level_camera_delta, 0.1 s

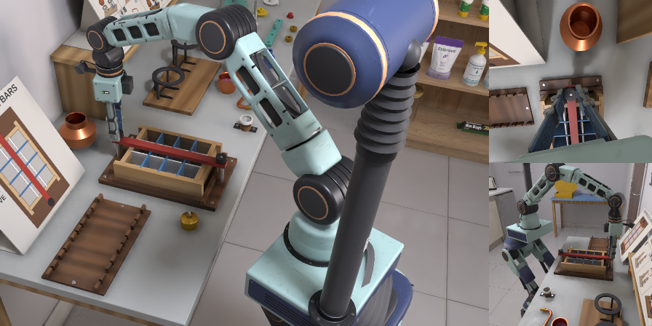R -282 938 1157, -1 100 1, 10 -1 100, 26. Base. Camera 1807, 4 67 74, 100 -6 0

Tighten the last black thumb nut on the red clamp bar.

R505500497499556499474 B500500500
